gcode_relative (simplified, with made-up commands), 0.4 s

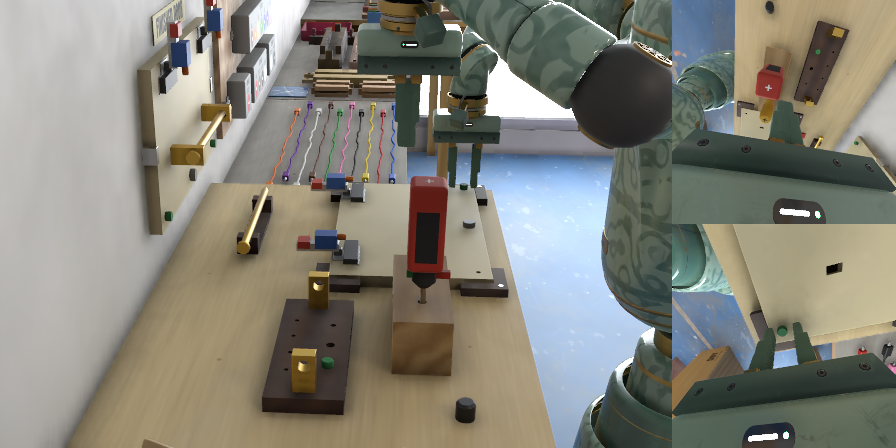R 375 -203 36, 0 0 -100, 100 9 0, 26. L 439 338 278, 0 0 -100, 100 9 0, 0. Base. Camera 368 1368 593, 13 -91 -38, -99 -15 0

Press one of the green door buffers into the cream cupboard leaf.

T1 G91 G1 X0.4 Y0.8 Z8.9
T2 G91 G1 X0.0 Y0.0 Z0.0 A0.0 B0.0 C0.0 S0.4
